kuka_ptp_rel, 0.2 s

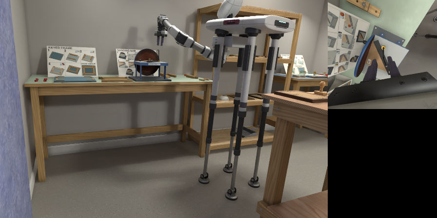R joints -68 112 68 72 76 113 57, 724 263 1144, 6 2 -100, -93 -37 -7, 30. Torso joints 568. Base. Camera -1113 1621 1111, 76 -60 -25, -61 -79 5

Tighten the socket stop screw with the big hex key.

PTP_REL {A1 0.50, A2 -0.34, A3 2.31, A4 -0.58, A5 -1.43, A6 0.12, A7 -2.64}
